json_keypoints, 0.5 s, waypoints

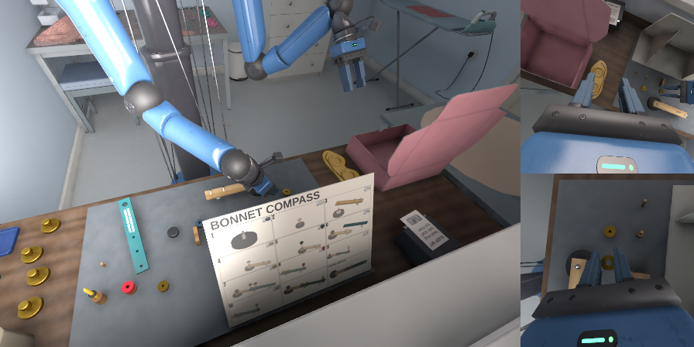R 487 99 82, -3 57 -82, 100 5 0, 25. L 444 408 345, 61 0 -79, 0 -100 0, 45. Base. Camera 855 -206 689, -54 38 -75, 53 85 4
{"right": {"points": [490.1, 30.0, 180.3, 464.4, 97.6, 81.9, 509.5, 99.7, 82.0]}, "left": {"points": [370.9, 408.1, 440.2, 444.5, 375.6, 345.5, 444.5, 440.3, 345.4]}, "base": [0.0, 0.0, 0.000]}

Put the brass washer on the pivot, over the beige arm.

{"right": {"points": [430.8, 28.1, 180.5, 407.5, 95.5, 82.0, 446.7, 97.3, 81.8]}, "left": {"points": [370.6, 408.0, 440.3, 444.2, 375.5, 345.6, 444.2, 440.1, 345.5]}}
